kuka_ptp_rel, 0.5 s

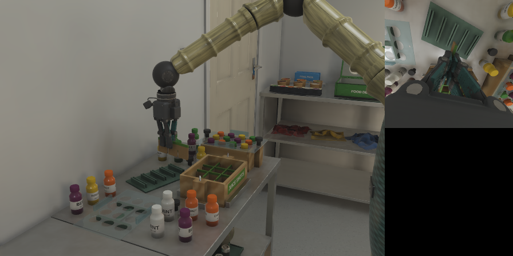R joints 134 28 28 94 -48 -58 51, 806 -259 970, 1 0 -100, -34 -94 -1, 2. Torso joints 587. Base. Camera 316 844 1399, 33 -90 -30, -94 -34 -1

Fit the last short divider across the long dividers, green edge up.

PTP_REL {A1 8.23, A2 2.21, A3 -0.60, A4 16.99, A5 -4.22, A6 3.86, A7 2.92}
GRIP(0.0)
SET_torso({t1 -1.2})
